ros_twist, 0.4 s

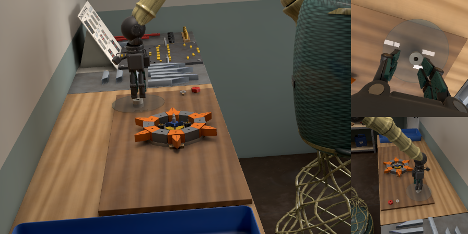R 736 -163 72, 0 1 -100, 7 -100 -1, 56. Camera 440 1735 704, 8 -93 -36, -100 -6 -6

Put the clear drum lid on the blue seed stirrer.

twist: {linear: {x: 0.018, y: -0.037, z: -0.016}, angular: {x: 0.00, y: 0.00, z: 0.00}}
gripper: {position: 0.056}
